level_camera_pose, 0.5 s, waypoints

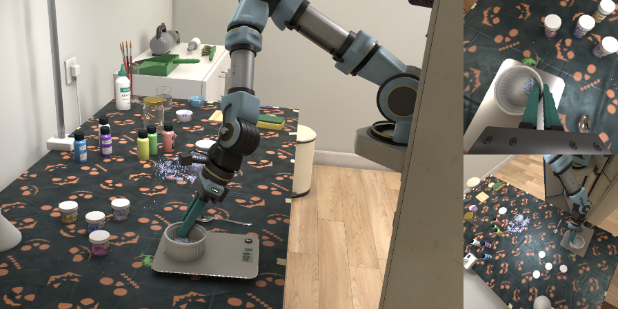R -81 613 1043, -47 87 -12, -23 1 97, 8. Camera 663, 2 38 92, 100 -5 0
R480653511453587488477501597008

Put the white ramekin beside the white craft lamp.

R470641528452587494488500599000
